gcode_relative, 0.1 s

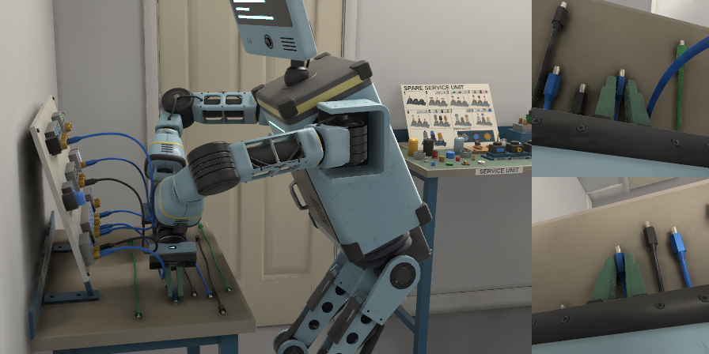R 458 -269 19, 2 -70 -71, -100 -2 -1, 13. L 461 234 17, 2 70 -72, 100 -3 0, 13. Base. Camera 611 1815 674, -22 -95 -23, -97 22 1

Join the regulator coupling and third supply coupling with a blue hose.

T1 G91 G1 X-13.2 Y-1.3 Z10.1 A1.2 B-0.7 C3.0 S0.0
T2 G91 G1 X-14.3 Y-0.5 Z6.1 A-0.8 B0.4 C-3.5 S0.3
